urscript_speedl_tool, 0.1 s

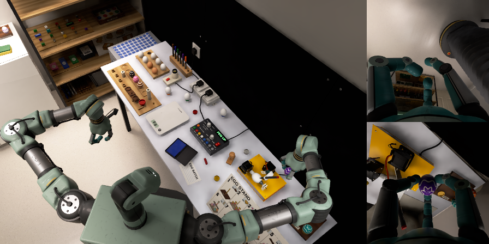R 493 1211 583, 0 100 0, 62 0 -79, 34, tips 0 -26 146, 22 12 146, -21 12 146. L -361 1095 695, 0 100 0, 98 0 -20, 10, tips 0 0 147, 16 -10 109, -16 -10 108. Base. Camera 1362, 0 81 58, 100 0 0

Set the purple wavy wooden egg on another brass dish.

speedl(in_tool([0.043, 0.258, 0.119, -0.06, 0.02, 0.69]), a=5) # right
rq_move(221) # right
set_thumb([0.000, 0.000, 0.000]) # right
set_index([0.000, 0.000, 0.000]) # right
set_middle([0.000, 0.000, 0.000]) # right
speedl(in_tool([-0.003, 0.003, -0.002, 0.00, 0.00, 0.00]), a=5) # left
rq_move(237) # left
set_thumb([0.000, 0.000, 0.000]) # left
set_index([0.000, 0.000, 0.000]) # left
set_middle([0.000, 0.000, 0.000]) # left
set_base([0.000, 0.000, 0.00])
